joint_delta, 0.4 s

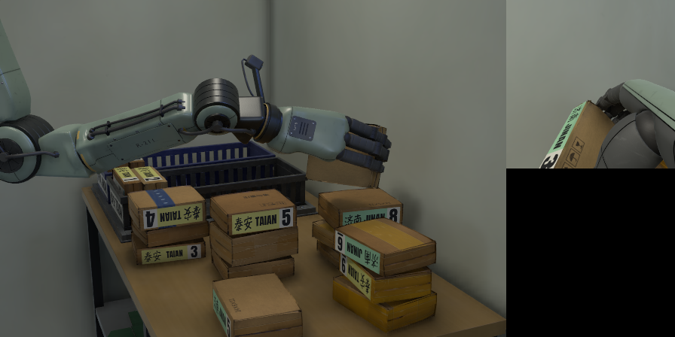R joints 38 11 99 34 -49 37, 678 -276 232, 76 44 -47, 50 -87 1, 115, tips 19 -14 146, 27 131 145, 5 129 149, -16 129 144. Torso joints 678. Base. Camera -23 -1221 521, 46 84 -27, 88 -48 -1

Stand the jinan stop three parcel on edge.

R497544330805588279495t498508501i500494502m500490501r501495501 B500500500
